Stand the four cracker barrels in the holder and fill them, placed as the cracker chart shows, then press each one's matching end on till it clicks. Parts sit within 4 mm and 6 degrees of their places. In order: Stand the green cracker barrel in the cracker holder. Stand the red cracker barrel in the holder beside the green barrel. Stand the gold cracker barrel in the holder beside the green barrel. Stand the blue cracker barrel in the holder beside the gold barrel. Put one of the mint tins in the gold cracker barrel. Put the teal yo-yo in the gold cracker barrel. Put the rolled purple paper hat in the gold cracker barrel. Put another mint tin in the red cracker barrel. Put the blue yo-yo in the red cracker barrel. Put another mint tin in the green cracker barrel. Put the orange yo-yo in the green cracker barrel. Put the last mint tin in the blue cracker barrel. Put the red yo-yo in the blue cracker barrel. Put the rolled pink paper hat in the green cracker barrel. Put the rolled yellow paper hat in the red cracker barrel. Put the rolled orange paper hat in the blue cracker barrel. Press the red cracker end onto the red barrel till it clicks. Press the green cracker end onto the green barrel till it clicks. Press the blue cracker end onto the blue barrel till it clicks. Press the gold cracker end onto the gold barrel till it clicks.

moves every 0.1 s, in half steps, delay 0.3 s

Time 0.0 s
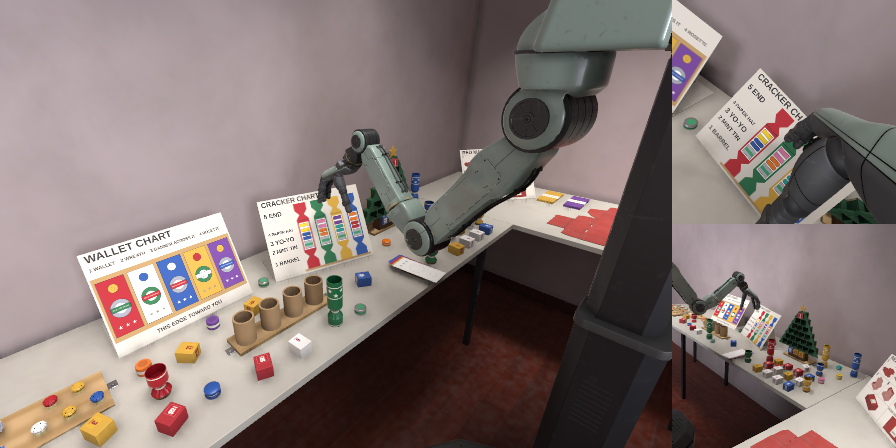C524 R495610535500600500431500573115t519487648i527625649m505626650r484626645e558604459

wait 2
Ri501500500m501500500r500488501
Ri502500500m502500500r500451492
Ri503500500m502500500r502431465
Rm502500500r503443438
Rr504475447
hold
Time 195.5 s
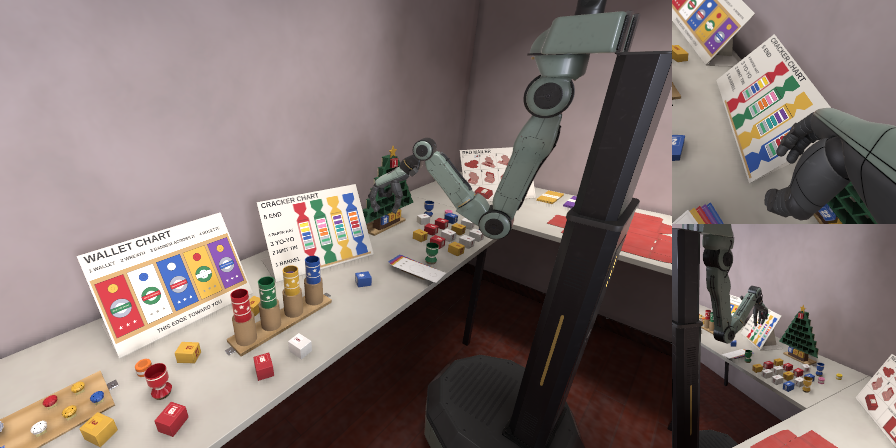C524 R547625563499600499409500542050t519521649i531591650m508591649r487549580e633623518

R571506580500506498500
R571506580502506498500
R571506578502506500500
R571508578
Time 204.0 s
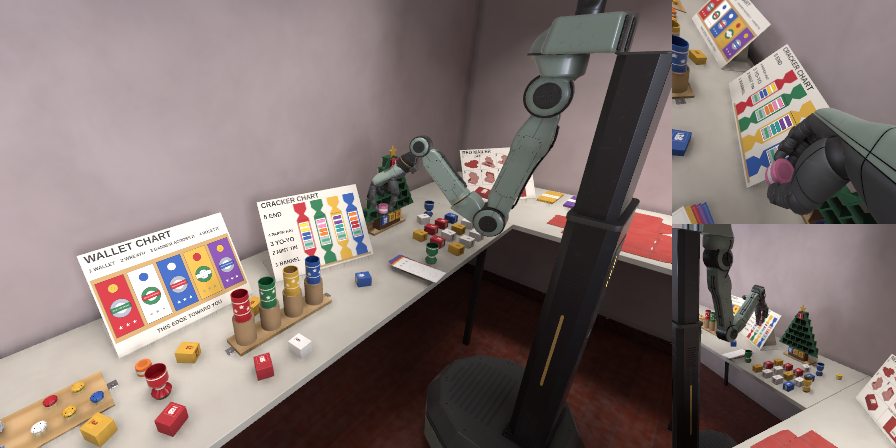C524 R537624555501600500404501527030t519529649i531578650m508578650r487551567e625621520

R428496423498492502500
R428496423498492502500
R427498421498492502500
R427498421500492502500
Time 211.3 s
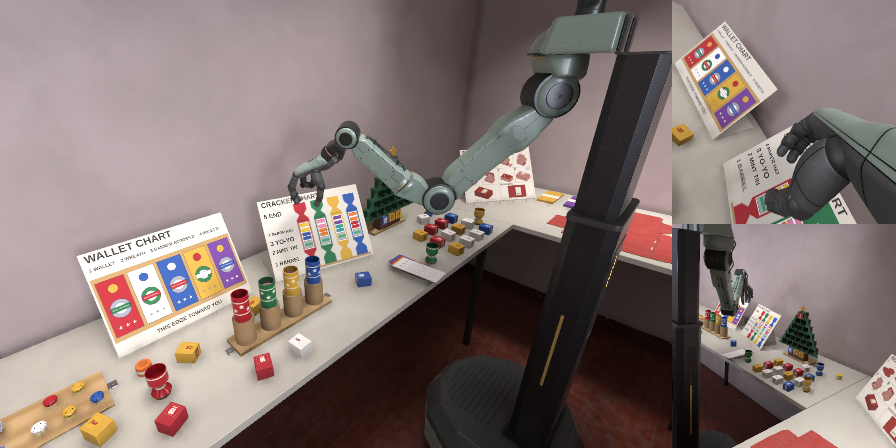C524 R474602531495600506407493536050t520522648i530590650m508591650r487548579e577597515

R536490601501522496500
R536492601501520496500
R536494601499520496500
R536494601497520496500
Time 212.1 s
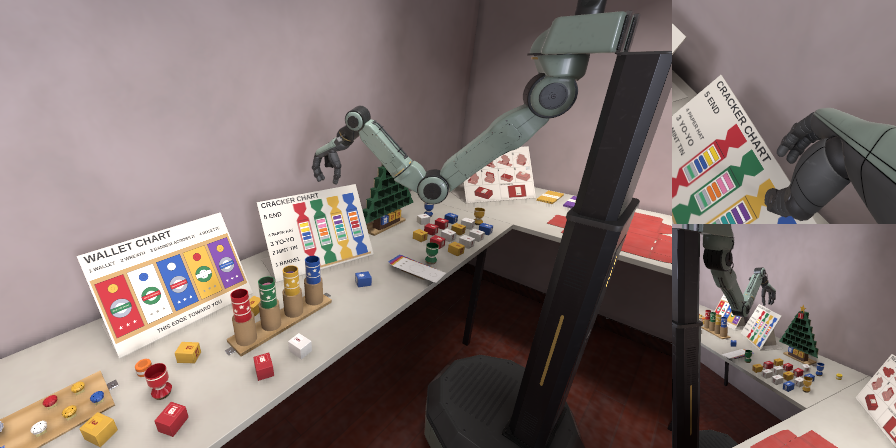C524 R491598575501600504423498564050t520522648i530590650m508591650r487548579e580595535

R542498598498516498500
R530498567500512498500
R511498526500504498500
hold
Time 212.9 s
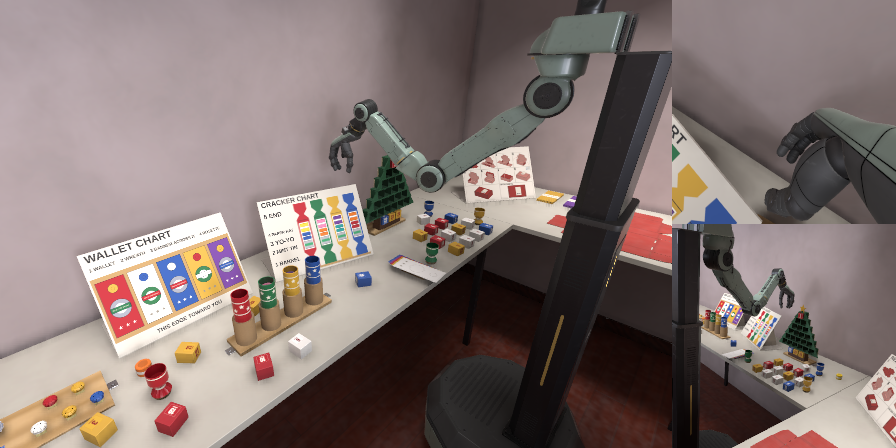C524 R504598603505600500434503575050t520522648i530590650m508591650r487548579e583591547

R500500502
hold
hold
hold
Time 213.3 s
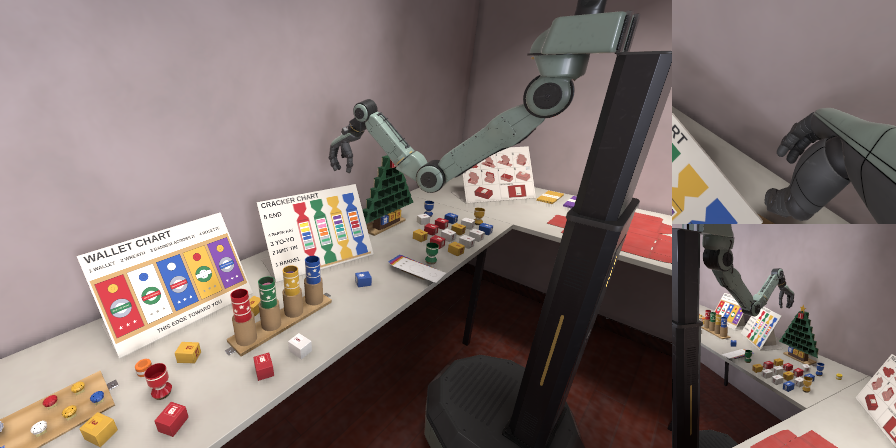C524 R504598603505600501434503575050t520522648i530590650m508591650r487548579e583592547

R520498541500508500500
R539496584498514498500
R549496600495516497500
R551496600495518497500
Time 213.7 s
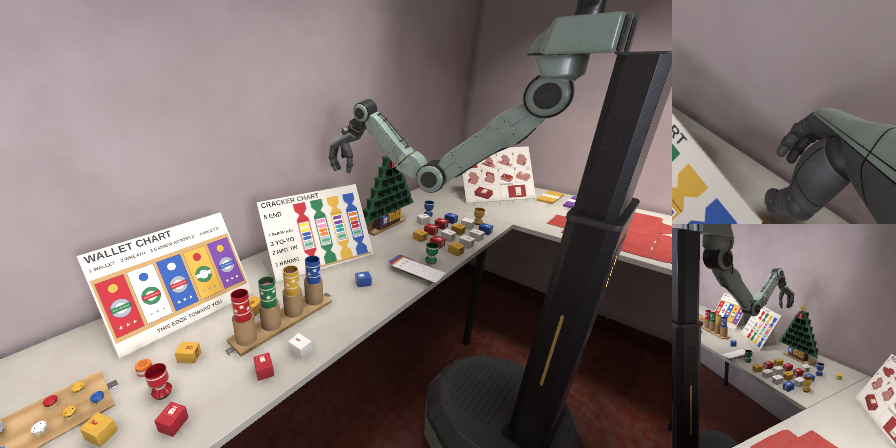C524 R504598604505600501435503576050t520522648i530590650m508591650r487548579e583591549

R554498595497518496500
R555496591500518498500
R558498586500520498500
R562502586502520498500
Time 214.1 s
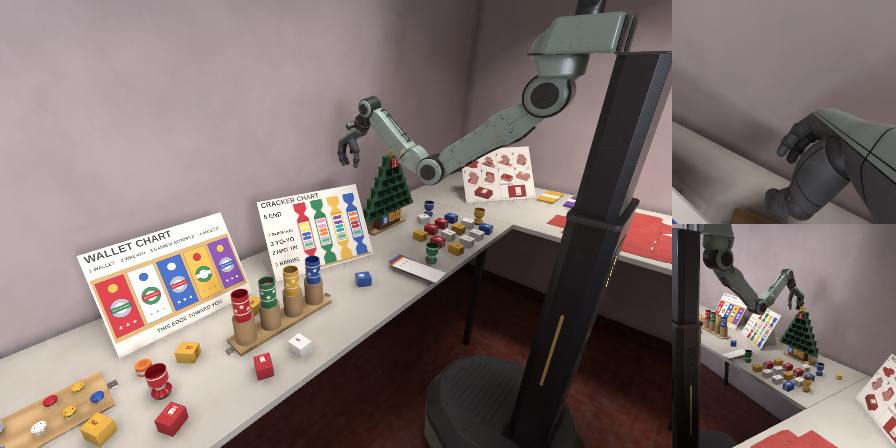C524 R515597626507600497445507583050t520522648i530590650m508591650r487548579e586586560

R567510582502522498500
R571514580502524498500
R574520573502524498500
R576526566502524500500
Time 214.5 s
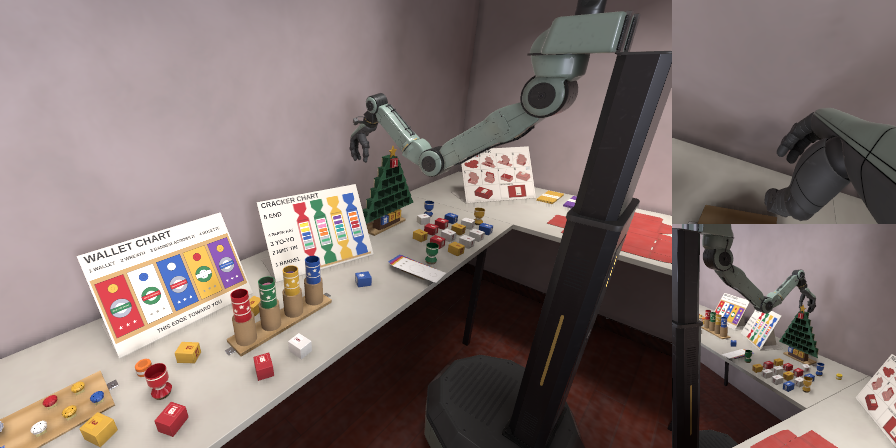C524 R529597645508600495458508591050t520522648i530590650m508591650r487548579e591583569

R580534562504524499500
R581540559504524499500
R580542553502524500500
R581544549504522499500
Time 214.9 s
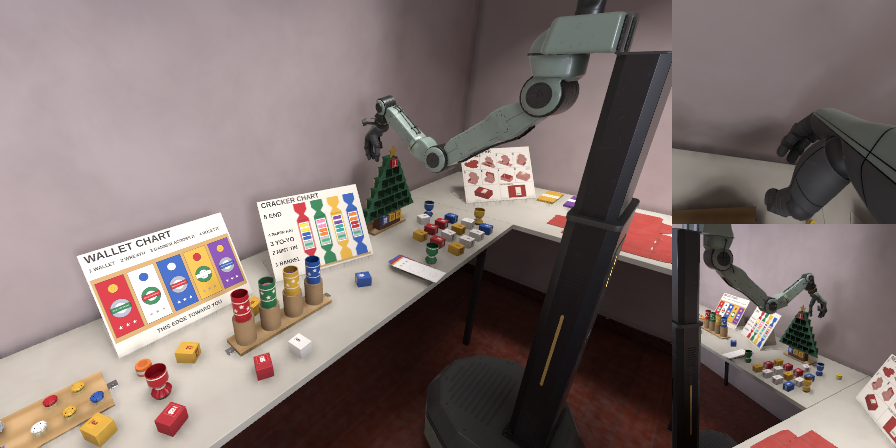C524 R546602660508599494476508597050t520522648i530590650m508591650r487548579e599583575

R582548545504518499500
R584548542502516502500
R588544542505514503500
R590544541505510503500
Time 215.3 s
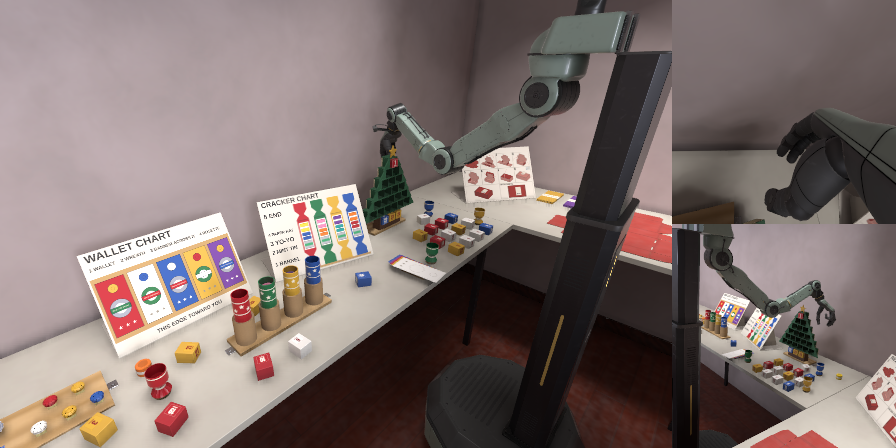C524 R564612672507600494493507600050t520522648i530590650m508591650r487548579e608587577

R589542539505506503500
R589544537505504503500
R589544535
R588548533503502504500
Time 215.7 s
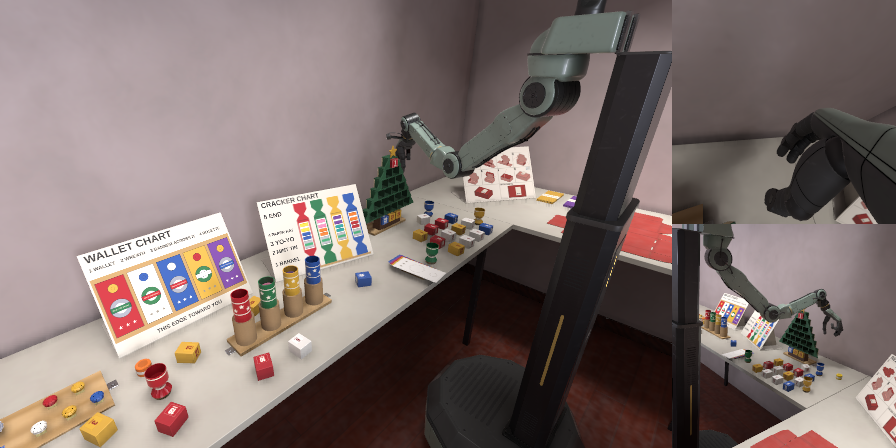C524 R584622681504600495502504600050t520522648i530590650m508591650r487548579e618591578

R585556530505500503500
R579564527505500503500
R566574524
R555582520502498502500
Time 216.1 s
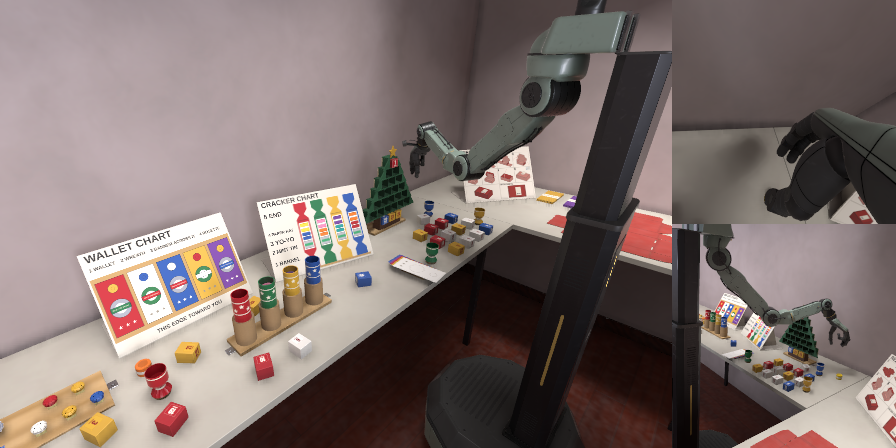C524 R603633689502600497504502600050t520522648i530590650m508591650r487548579e629594578

R537582513504498501500
R524576506
R513566502
R506554501
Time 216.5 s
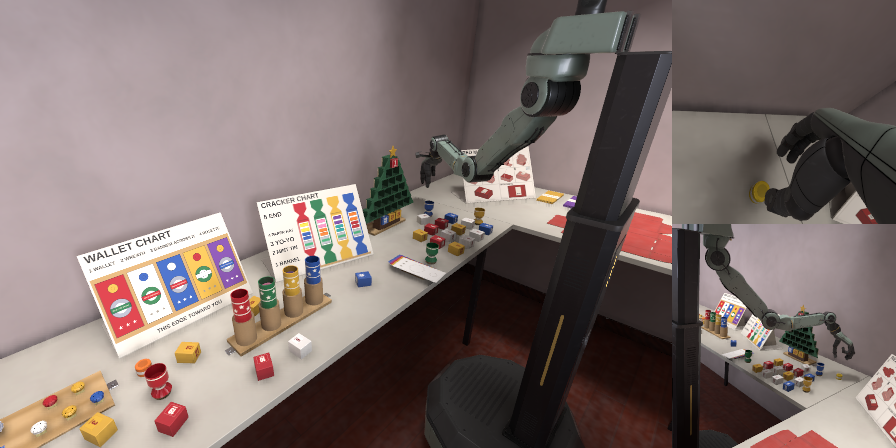C524 R618650693500600499503501600050t520522648i530590650m508591650r487548579e635595579

R500532502
hold
hold
hold
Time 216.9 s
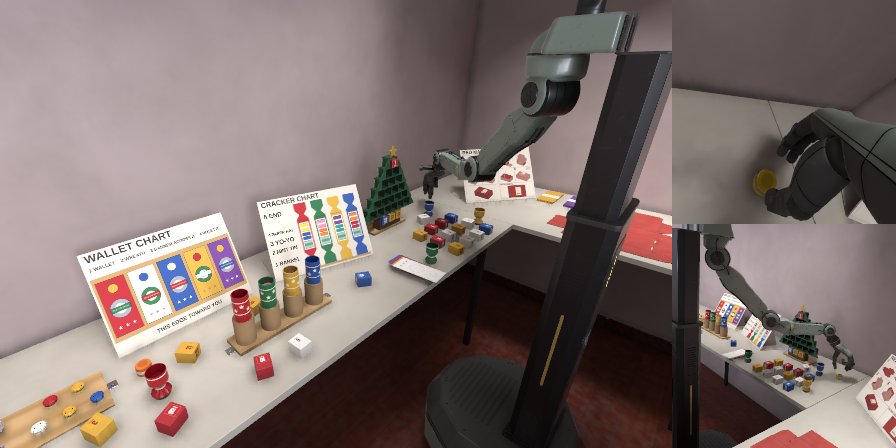C524 R620663694500600500503500600050t520522648i530590650m508591650r487548579e636595579

hold
hold
hold
R500500498
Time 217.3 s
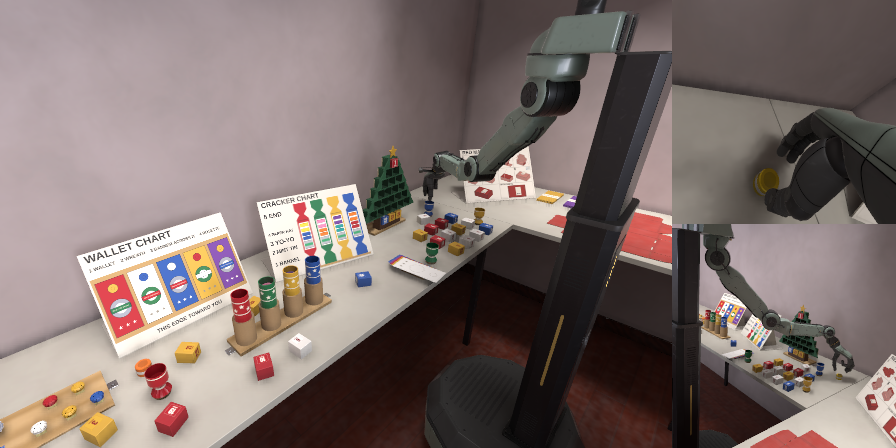C524 R620663694500600500503500600050t520522648i530590650m508591650r487548579e636595579

hold
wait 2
R500514500
R500530500
R500538500
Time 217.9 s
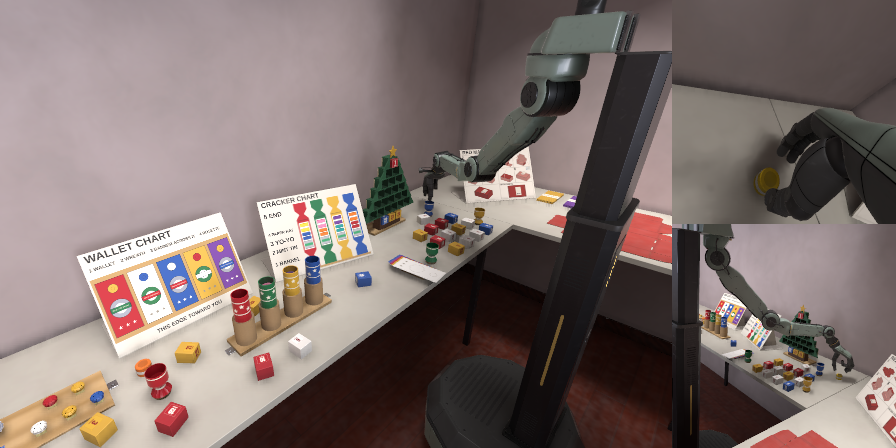C524 R620663694500600500503500600050t520522648i530590650m508591650r487548579e636595579

R500538500500500502500
R500534500
R500524500500500500500
hold
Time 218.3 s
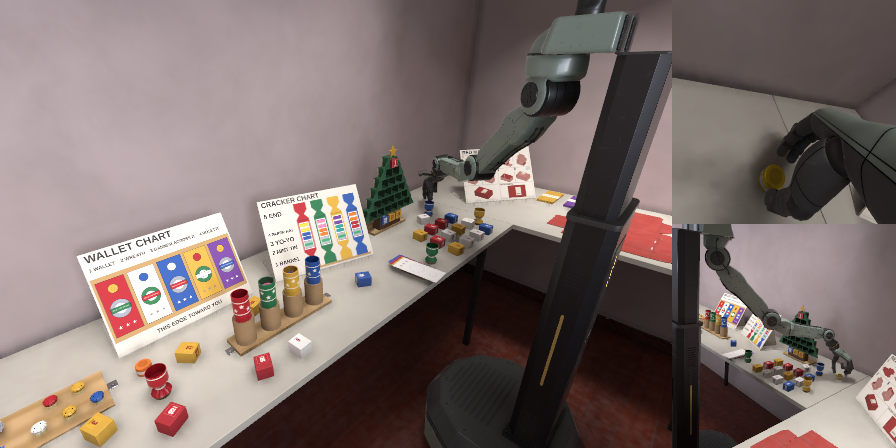C524 R620670694500600500503500600050t520522648i530590650m508591650r487548579e636593581

hold
R500500498
hold
hold
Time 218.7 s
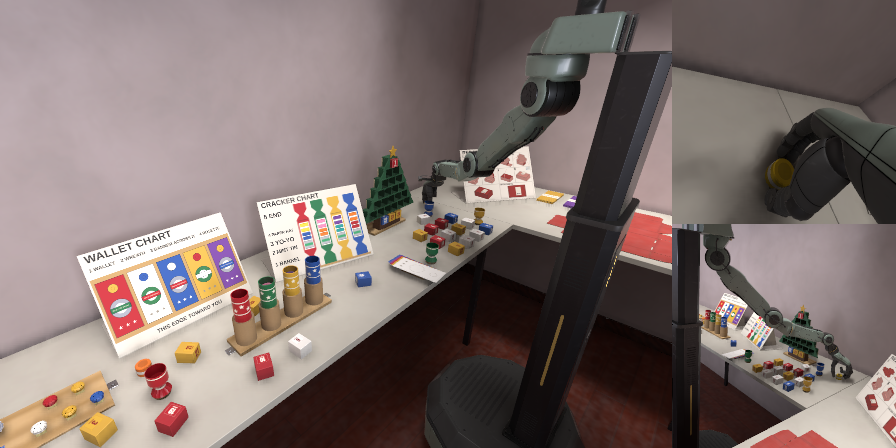C524 R620674694500600500503500600050t520522648i530590650m508591650r487548579e636591582

hold
Rt500502500i500497500m500497500
R500500500t500504500i500496500m500495500
Ri500496500
Rt500504500i500496500m500495500
Ri500496500m500495500
Rt499503500i500496500m500495500
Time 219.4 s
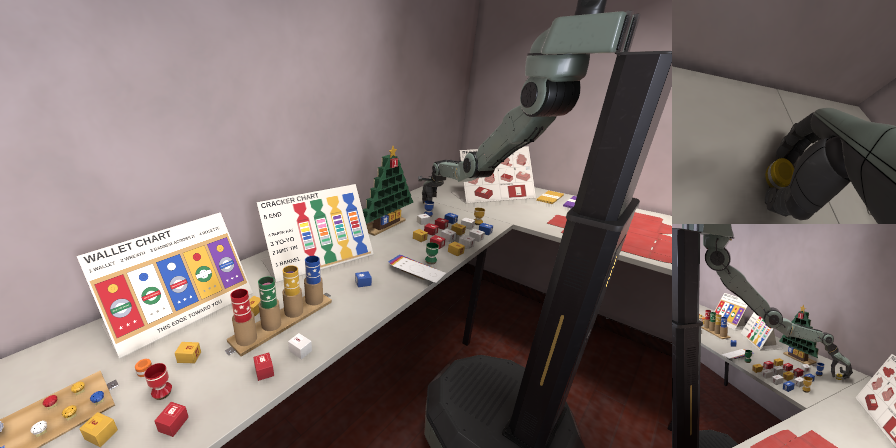C524 R620674694500600500503500600044t520524648i530587650m508587650r487548579e636591582

Rt499503500i500496500m500495500
Rt500503500i500496500m500495500
Rt500499500i500496500m500501500
Ri500495500m500501500
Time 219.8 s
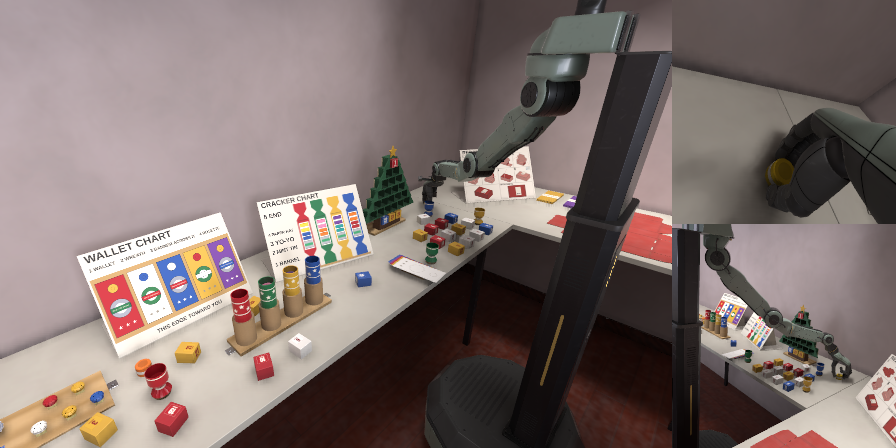C524 R620674694500600500503500600035t520528648i530582650m508581650r487548579e636591582

Rt500503500i501500500m500498500
Rt501508499i500499499m500495499r500500498
Ri500500499r500500496
Rt501507499i499498500
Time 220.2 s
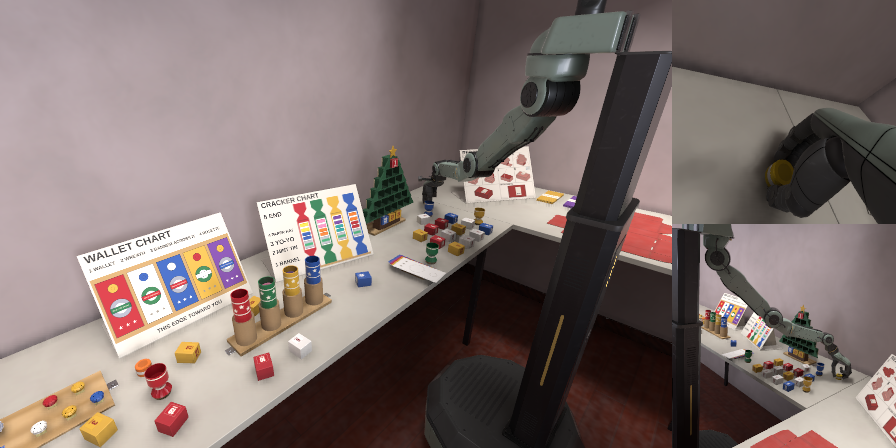C524 R620674694500600500503500600034t519526649i531578650m508581650r487548579e636591582

R500488500t500507499i499497500r500500496
R500466500i499496499m499495498r500500497
R502442500t500508499r500500497
R504424497r500501497
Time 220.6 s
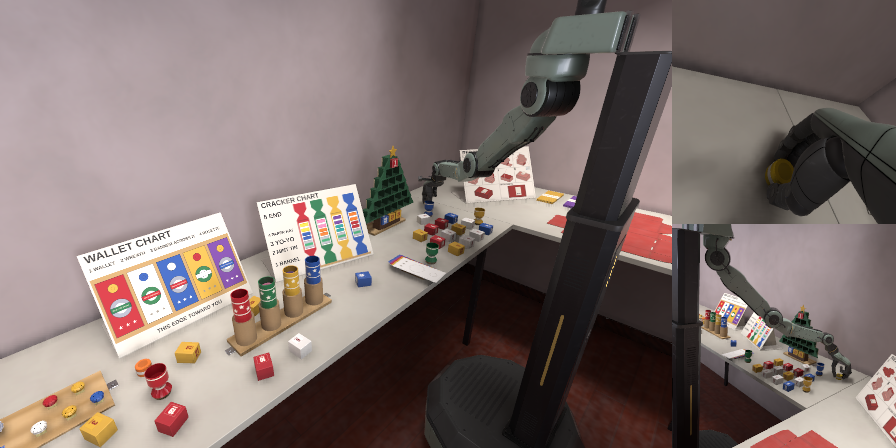C524 R620674694500600500503500600031t520529649i530579650m509580650r487549575e636592582

R509414492500502500500t500511498i500496499m500495499r500501497
R513406485r500501497
R522406477498502500500r500501497
R529408472498504500500m500494498
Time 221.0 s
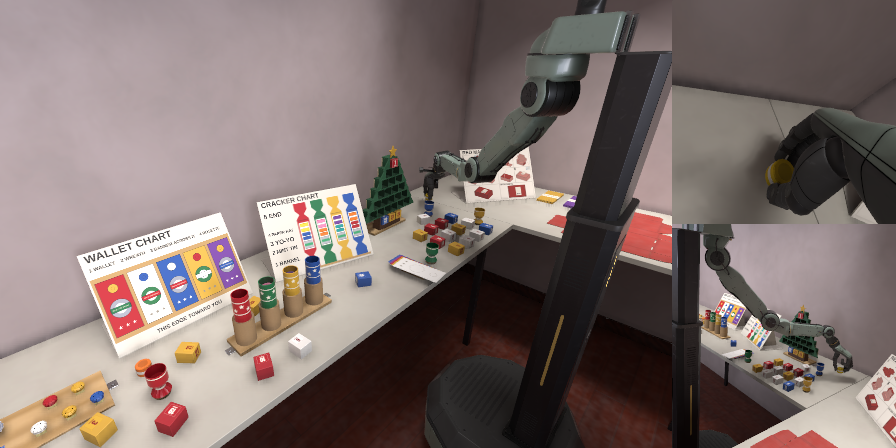C524 R621658693500600501503499600031t520529649i530578650m508579650r487549571e637597577

R536414464498506500500t501510498r500502499
R542420457498506498500
R547428448498506498500
R552436443498508500500
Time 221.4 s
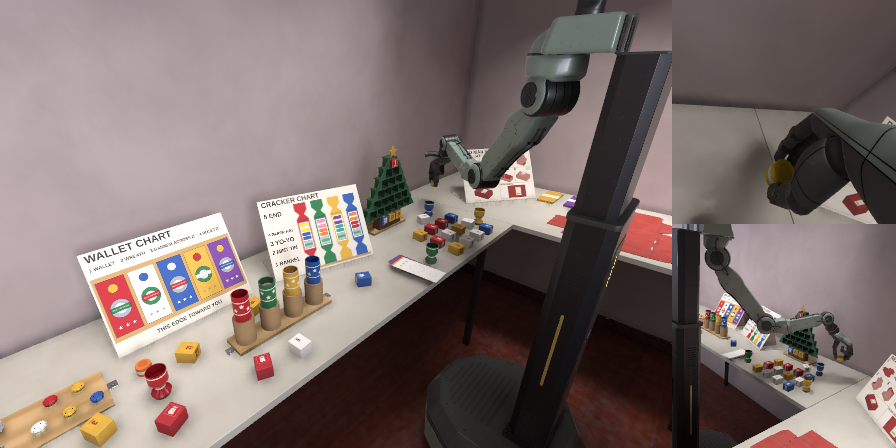C524 R627638687499600501506499600030t519529649i531578650m508579650r487551568e639601572

R557446436496508501500
R558456431496508499500
R559462429498510498500
R559470425498510498500
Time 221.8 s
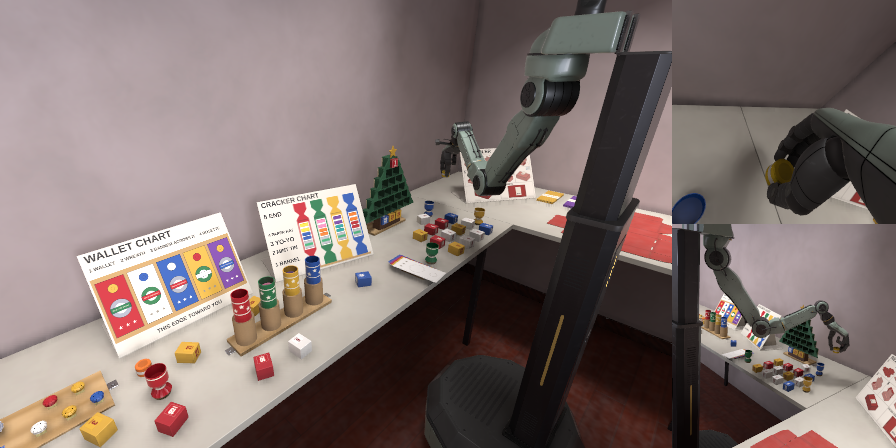C524 R638623674499600501512499599030t520529649i531578650m508579650r487552568e643606566

R560476421496510501500
R559482419496510501500
R557486419498510498500
R552490424498510498500
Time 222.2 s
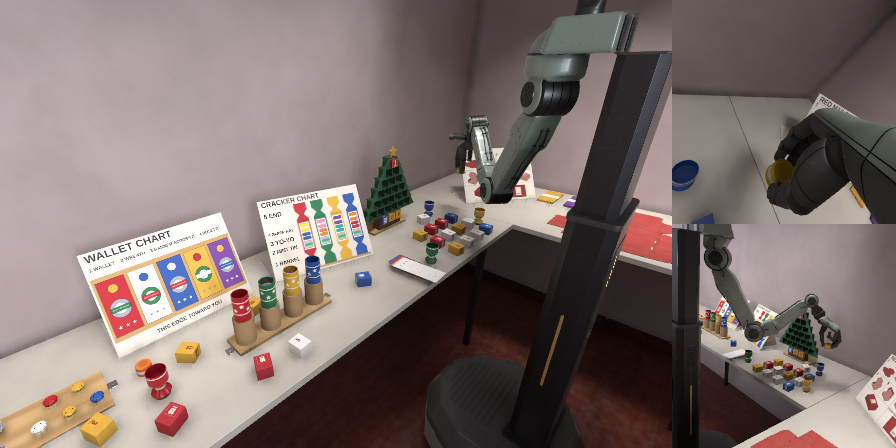C524 R650616657499600501519499598030t520529649i531578650m508579650r487552568e648612557

R547494429496508499500
R541498439496508499500
R530500455498506500500
R514500479
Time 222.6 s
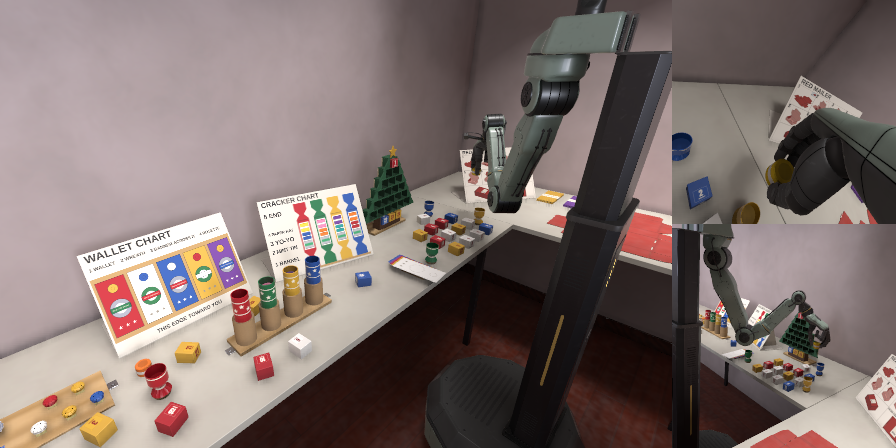C524 R661614640500600501526499597030t520529649i531578650m508579650r487552568e651616547

R503500495
hold
hold
B500500501
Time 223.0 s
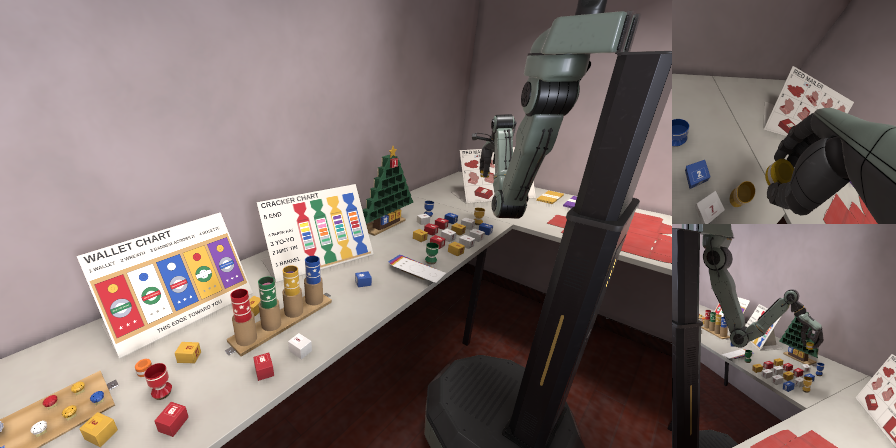C524 R665614634499600500529500596030t520529649i531578650m508579650r487552568e652618543

B499500506
B499500513
B498500521
B497500528
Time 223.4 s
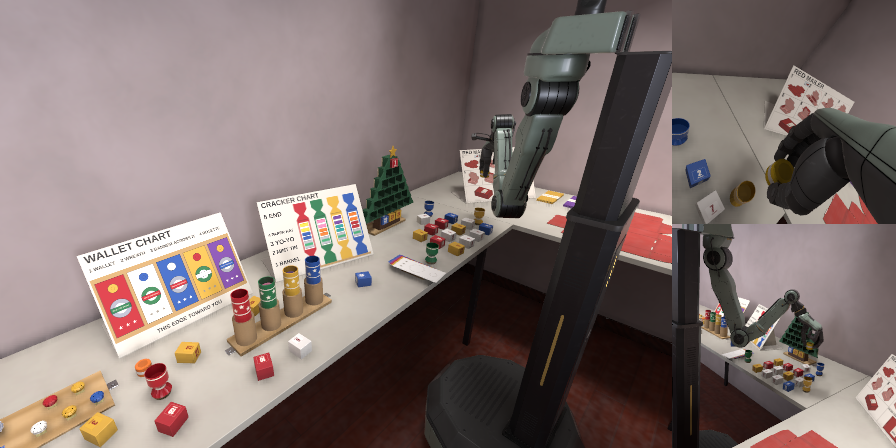C524 R664614634499600500528500596030t520529649i531578650m508579650r487552568e652618543

B496500535
B496500541
R498500498 B496500546
B495500551
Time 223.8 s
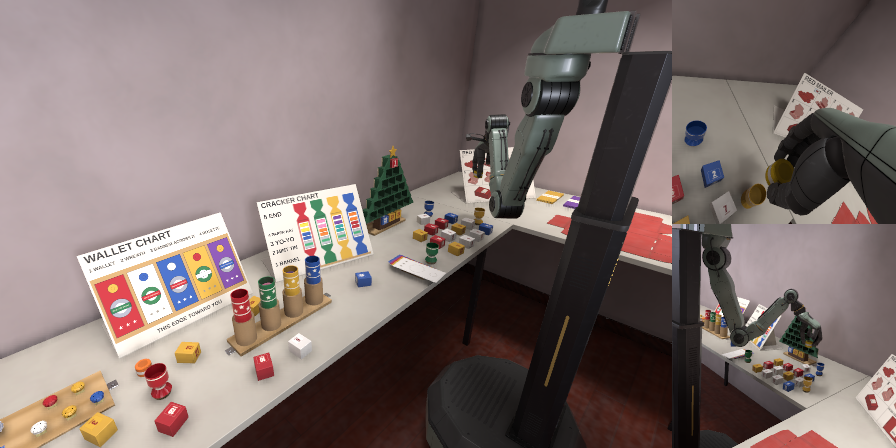C524 R653614633499600500520500598030t520529649i531578650m508579650r487552568e648618542

R498500500 B494500555
B494500560
B494500563
B493500565
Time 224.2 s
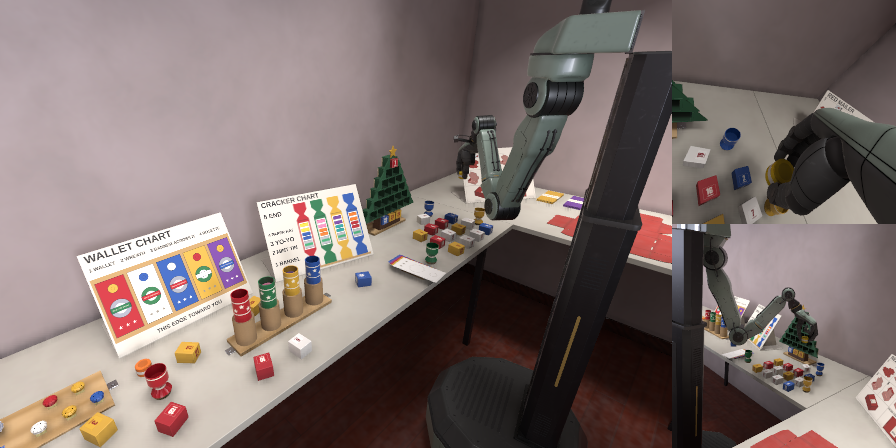C524 R634614629500600500505500600030t520529649i531578650m508579650r487552568e643618538

B493500566
B493500567
B493499567
B494499567
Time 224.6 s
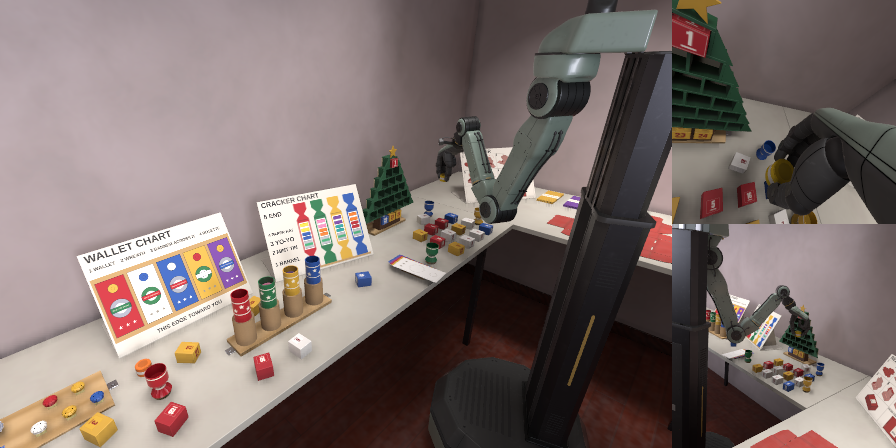C524 R610614619500600500485500599030t520529649i531578650m508579650r487552568e637618532

B494499564
B494499561
B494500557
B494500553
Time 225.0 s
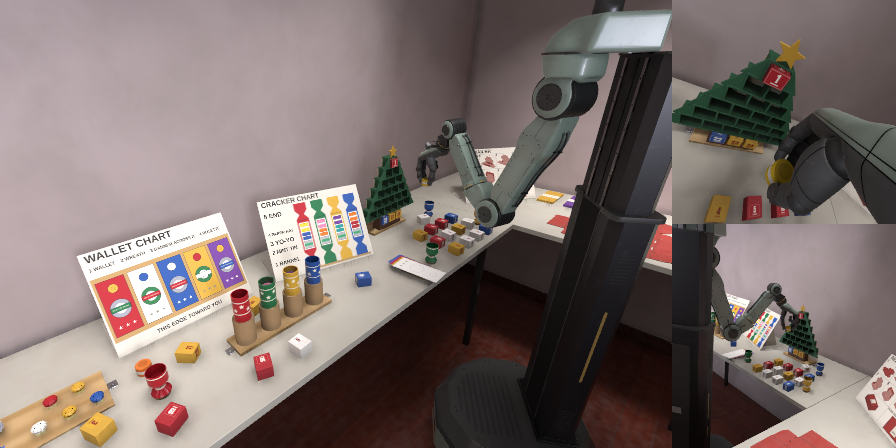C524 R587614604500600500465500594030t520529649i531578650m508579650r487552568e631618524

B495500549
B496500544
B496500538
B496500532
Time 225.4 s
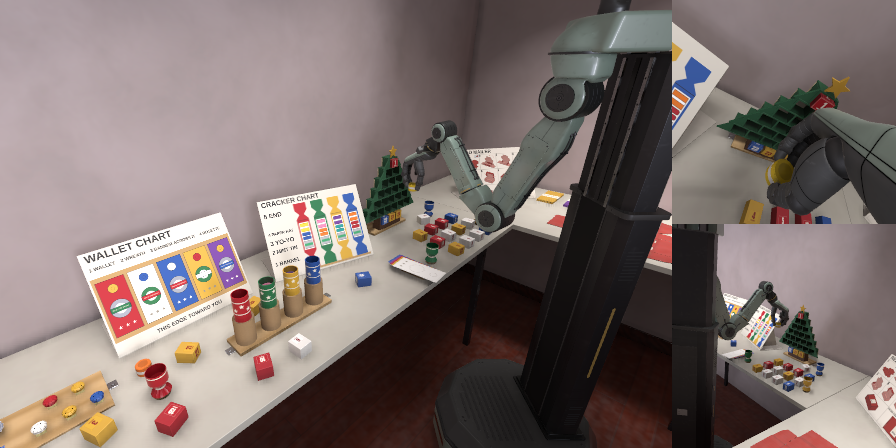C524 R572614589500600500450500587030t520529649i531578650m508579650r487552568e629618517

B497500525
R502500502 B499500517
B499500510
B500500504
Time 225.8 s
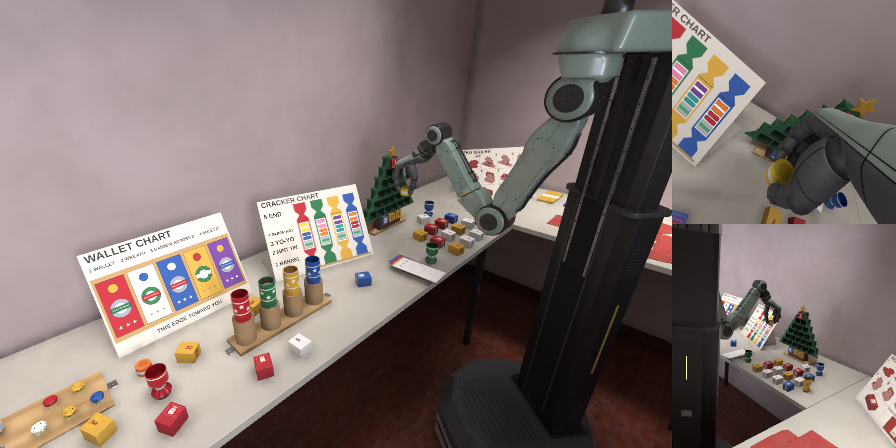C524 R564614578500600500442500581030t520529649i531578650m508579650r487552568e628618513

R500500502 B505500504
B512500508
B519500515
B527500520
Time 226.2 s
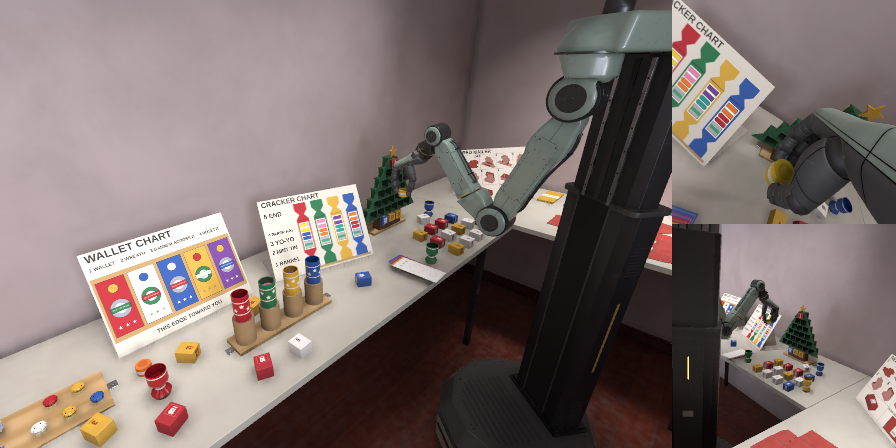C524 R562614576500600500440500580030t520529649i531578650m508579650r487552568e627618512

R495500497 B534501525
B539501531
B544501534
B550502538
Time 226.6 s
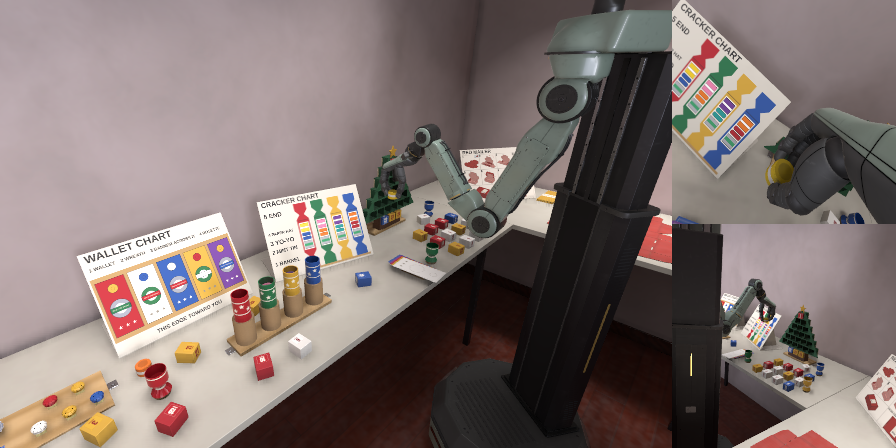C524 R546614568500600499435500576030t520529649i531578650m508579650r487552568e614618507

B554502542
R497502496 B558502544
B560502546
R500500498 B562503548
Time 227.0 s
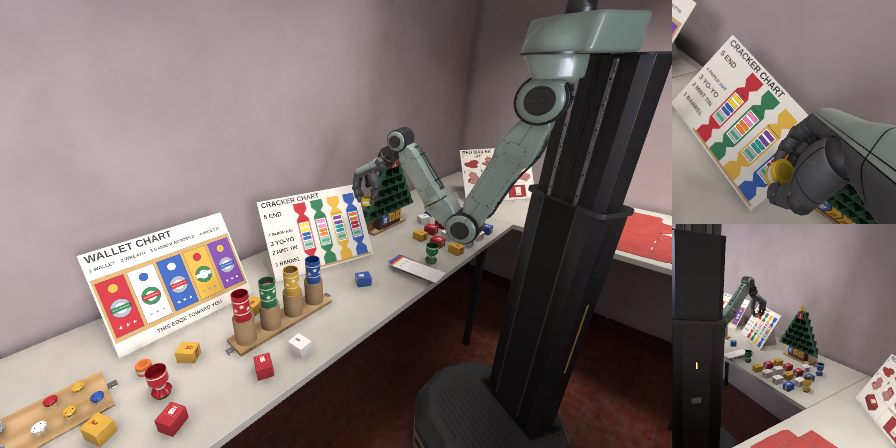C524 R516614548500600499427500568030t520529649i531578650m508579650r487552568e591618496

B563503549
B563503547
B561503547
B559503546
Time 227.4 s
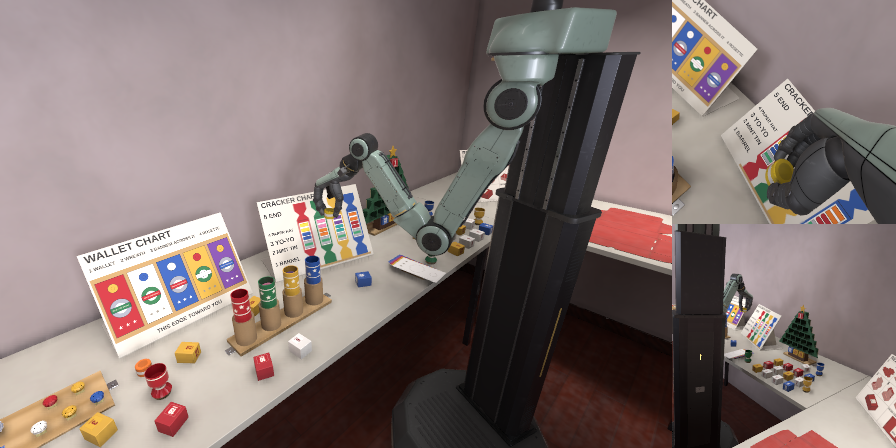C524 R483614519500600499417500556030t520529649i531578650m508579650r487552568e565618479

B557502543
B554502539
B549502538
B544502534
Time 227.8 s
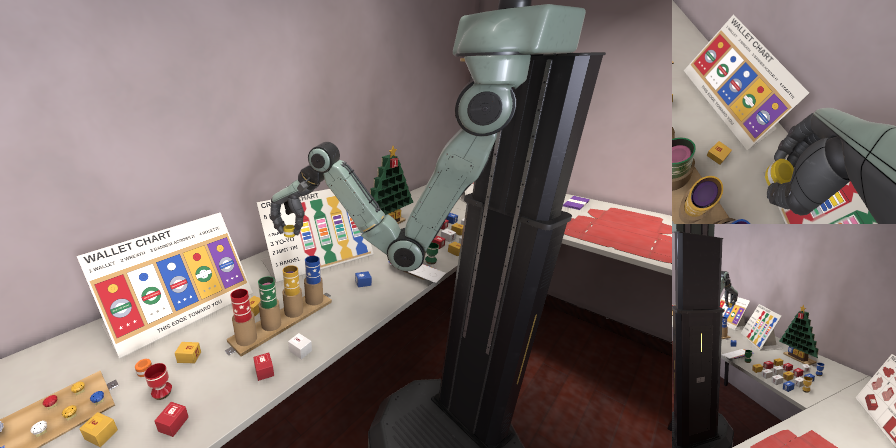C524 R454614486500600500410500544030t520529649i531578650m508579650r487552568e541618458

B539501529
B532501524
B525501520
R503498504 B519501514
